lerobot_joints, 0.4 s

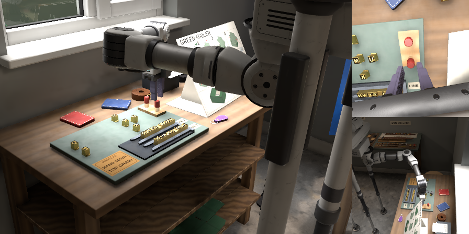R joints -21 91 98 85 88 83 -75, 778 -210 90, 0 0 -100, 18 -98 0, 28. Torso joints 616. Base. Camera -117 678 618, 60 -67 -44, -73 -68 3
{"j1.pos": -20.8, "j2.pos": 91.1, "j3.pos": 97.5, "j4.pos": 84.9, "j5.pos": 88.3, "j6.pos": 82.7, "j7.pos": -74.5, "grip.pos": 25, "t1.pos": 615.7, "forward.pos": 0.0, "left.pos": 0.0, "turn_left.pos": 0.0}

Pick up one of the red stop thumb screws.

{"j1.pos": -20.4, "j2.pos": 89.7, "j3.pos": 98.7, "j4.pos": 84.1, "j5.pos": 89.4, "j6.pos": 81.4, "j7.pos": -74.0, "grip.pos": 25, "t1.pos": 615.7, "forward.pos": 0.0, "left.pos": 0.0, "turn_left.pos": 0.0}
